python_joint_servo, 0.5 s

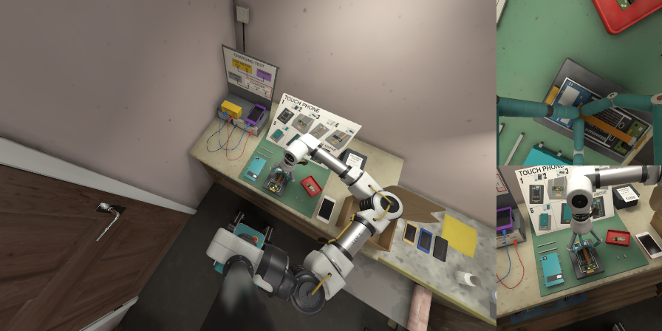R joints 98 29 -95 101 -90 85 75, 495 -18 830, 0 1 -100, -100 6 0, 6, tips 0 -7 165, 10 5 167, -9 4 167. Torso joints 257. Camera 134 18 1755, 32 17 -93, 45 -89 -1
arm.servo_j([1.716, 0.513, -1.656, 1.755, -1.571, 1.491, 1.301])
arm.gripper.move(0.006)
arm.move_thumb(0.000, -0.007, 0.165)
arm.move_index(0.010, 0.005, 0.167)
arm.move_middle(-0.009, 0.004, 0.167)
torso.move(0.257)

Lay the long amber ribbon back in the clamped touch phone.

arm.servo_j([1.711, 0.519, -1.660, 1.755, -1.574, 1.491, 1.296])
arm.gripper.move(0.000)
arm.move_thumb(0.000, -0.006, 0.165)
arm.move_index(0.005, 0.003, 0.164)
arm.move_middle(-0.005, 0.003, 0.165)
